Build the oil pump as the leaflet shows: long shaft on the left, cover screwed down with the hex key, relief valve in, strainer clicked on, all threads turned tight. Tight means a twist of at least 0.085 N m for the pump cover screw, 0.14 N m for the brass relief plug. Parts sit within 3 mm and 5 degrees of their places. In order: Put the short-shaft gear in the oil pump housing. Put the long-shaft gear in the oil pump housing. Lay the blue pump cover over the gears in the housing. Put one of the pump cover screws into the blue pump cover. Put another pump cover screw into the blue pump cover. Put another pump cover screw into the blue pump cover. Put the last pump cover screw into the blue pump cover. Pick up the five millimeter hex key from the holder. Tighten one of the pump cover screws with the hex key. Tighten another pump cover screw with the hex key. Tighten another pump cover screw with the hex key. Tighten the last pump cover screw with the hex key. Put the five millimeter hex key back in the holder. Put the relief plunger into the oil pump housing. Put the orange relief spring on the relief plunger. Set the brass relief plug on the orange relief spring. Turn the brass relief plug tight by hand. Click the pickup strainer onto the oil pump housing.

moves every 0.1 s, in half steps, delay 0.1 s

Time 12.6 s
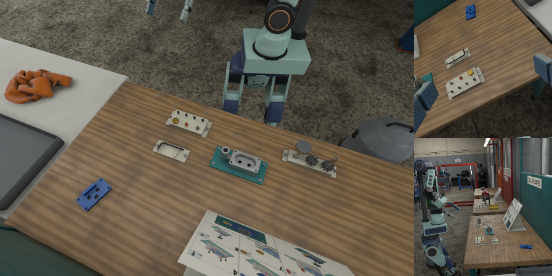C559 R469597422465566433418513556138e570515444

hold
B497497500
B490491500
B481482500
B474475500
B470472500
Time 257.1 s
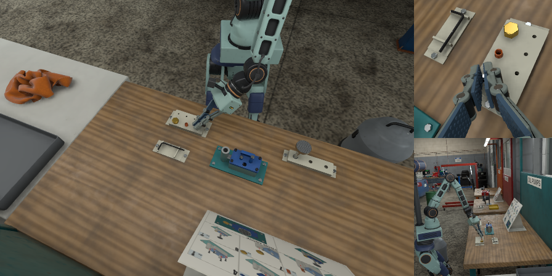C559 R495661360435572478470501595005e554530411

R501448498
R506434493500498500500
R510424486500494500500
R514416479500490500500
R519420472500488500500
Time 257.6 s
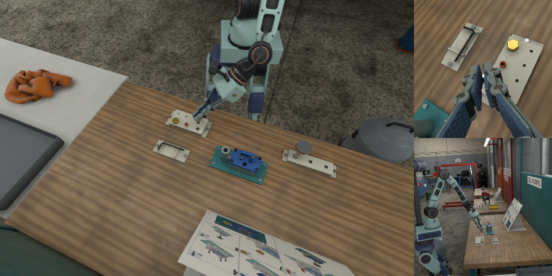C559 R496646359435573477467501595005e551523424

R534440456499480502500
R544470442501472502500
R551490432501468502500
R553498432499468502500
R553500432498466501500
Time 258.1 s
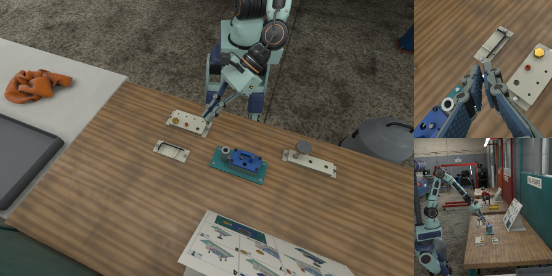C559 R505633346441572465449500586005e550520432

R553504434498466501500
R543524446500472500500
R533540458500478500500
R517544478500488500500
R506538493
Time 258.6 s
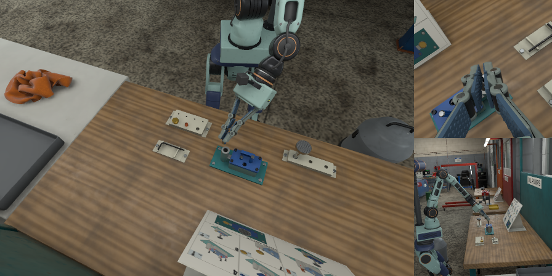C559 R518637330451572450428499569005e553523424

R502524501
hold
hold
hold
hold
R500504500499500498500
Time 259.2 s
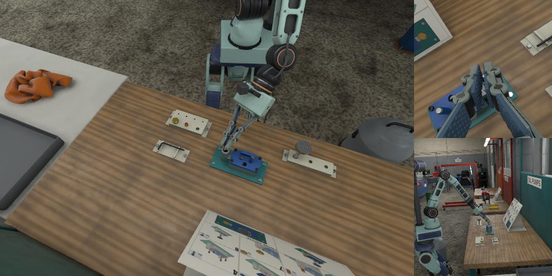C559 R519643329452572449426499568005e554525420

R500508500
R498512499
R500512500
R500510500
R500510500
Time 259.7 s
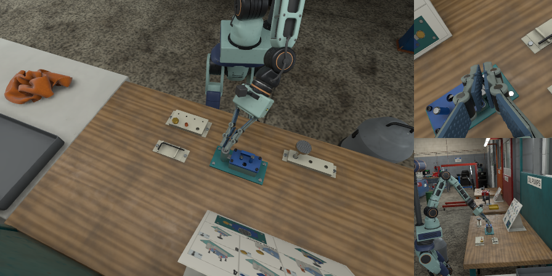C559 R519645329453572449426500568005e555526418

R500510500
R500512500
R500510500
R500510500
R499510502
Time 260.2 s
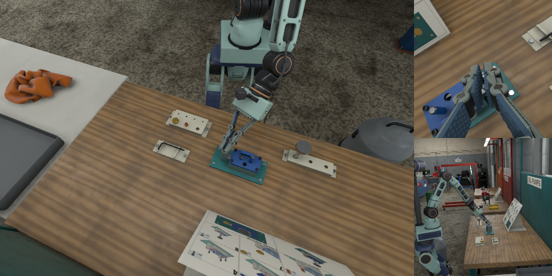C559 R519648329453572449426500568005e555527416

R499510502
R500508500
hold
hold
hold
R500500500500500500510
R500500500500500500509
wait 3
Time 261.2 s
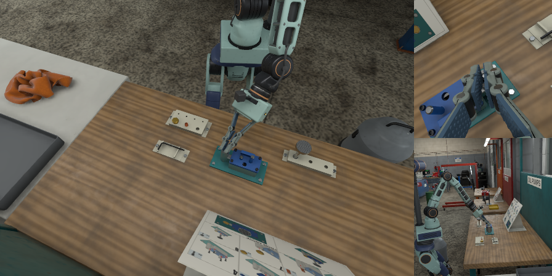C559 R519650329453572449426500568005e555528415

hold
hold
hold
R499488504500498500500
R497464510501496498500
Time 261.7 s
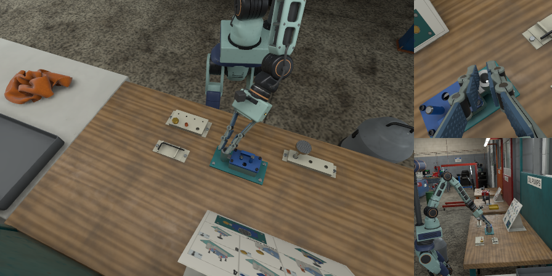C559 R519650329453572449426500568015e555528415

R474458517505490497504
R438472526512478495500
R422492531516470494506
R429502535514470496500
R439508538511472497500
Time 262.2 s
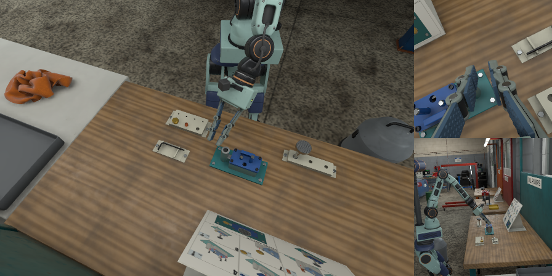C559 R508643334463577448417498556022e548522425

R447512537509476497504e444494519
R461510532506482495500e434496524
R474506526503486497500
R482504520500488500500
R482504518500488500500
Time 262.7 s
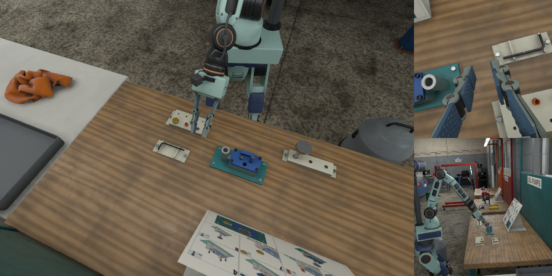C559 R496645344476582448407497537026e534521431

R477502520501488498500
R482502520501488498500
R482504520501490498500
R480504519501490498504
R481504523499486498500
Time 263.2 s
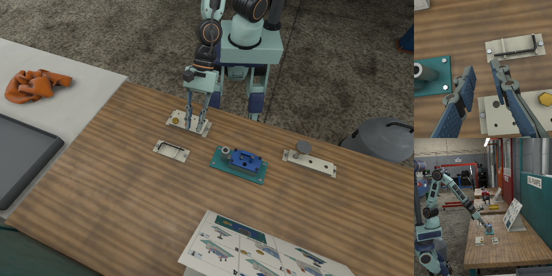C559 R490647350483583446403497526026e520521440

R481504528496484499500
R480504532496484501500
R481504530496484499500
R483504530496484499500
R480504532494484498504
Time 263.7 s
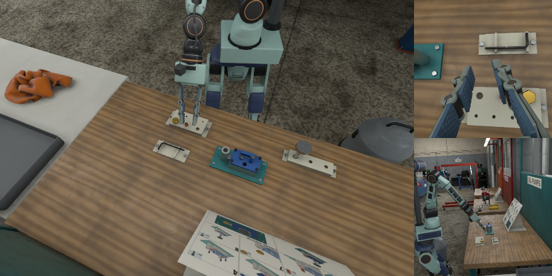C559 R486648357491582443401498513030e507524451

R479506542490482499500
R479510556486476498500
R482510561484474499500e442552606
R489512553484478499500e459548590
R496510534488488499500e474536559
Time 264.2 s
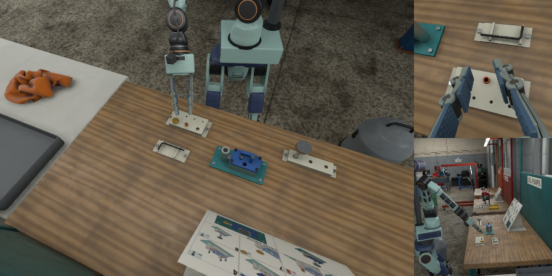C559 R481651370504576435400499493034e492534475

R499506516494494498500
hold
hold
hold
R503522490502502501492
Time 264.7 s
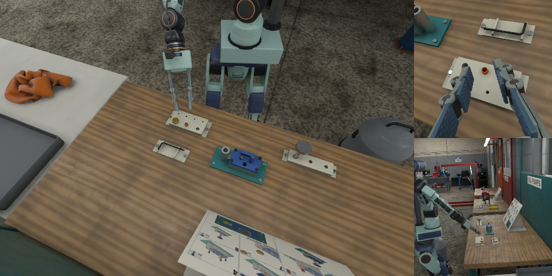C559 R481652375509572431401499486034e489539483

R506544479504502501486
R507554471
R507552471502500501500
R505540474
R504530480
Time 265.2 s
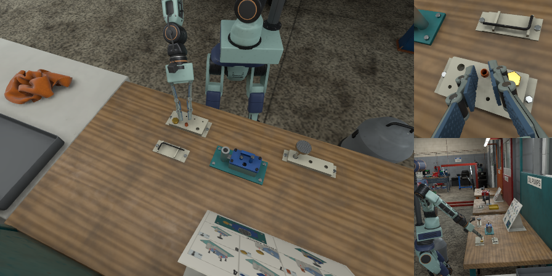C559 R482663369508573432401499487020e478549478

R501516488
hold
hold
R500500500500500500479
hold
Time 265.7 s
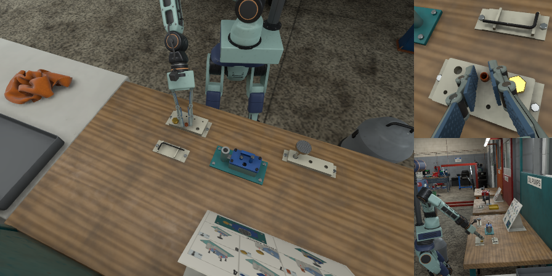C559 R483666366508573433401499487020e474554476

hold
hold
hold
hold
R500484500
